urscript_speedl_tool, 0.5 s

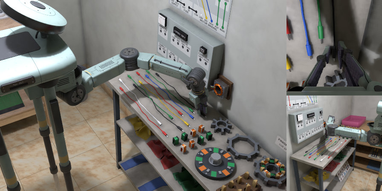R 313 1197 1392, 21 97 14, 81 -25 53, 19. Base. Camera 1223, 1 62 78, 100 -1 0

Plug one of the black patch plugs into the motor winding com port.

speedl(in_tool([0.000, 0.001, 0.012, 0.00, 0.00, 0.00]), a=5)
rq_move(255)
set_base([0.000, 0.000, 0.000])
